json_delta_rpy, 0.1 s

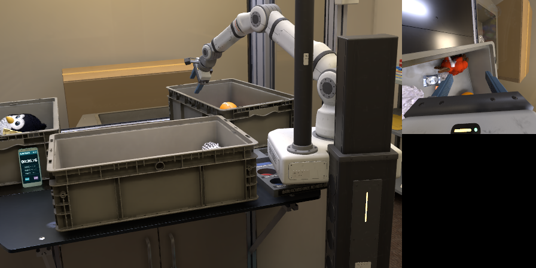R 778 449 228, 59 36 -72, 71 19 68, 77. Base. Camera -1403 472 626, 96 -2 -28, -3 -100 -5

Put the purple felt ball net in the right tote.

{"arm": {"position": {"x": -19.3, "y": 2.6, "z": 11.8}, "rotation": {"roll": -0.6, "pitch": 1.5, "yaw": 0.0}, "grip": 1.00}}
